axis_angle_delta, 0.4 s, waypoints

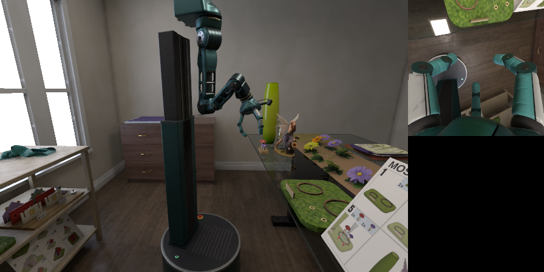R 337 -122 261, 27 -29 -92, -44 -89 15, 77, tips 0 -49 153, 40 23 153, -40 23 153. Base. Camera 415 -1021 458, -34 91 -24, 94 34 -2

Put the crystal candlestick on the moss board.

position: 2.4 9.8 2.4; rotation: 0.45 -0.08 0.89 8.0; gripper: 5.9; thumb: 0.0 0.7 -0.1; index: -0.6 -0.3 -0.2; middle: 0.6 -0.3 -0.2
base: 0.0 0.0 0.0
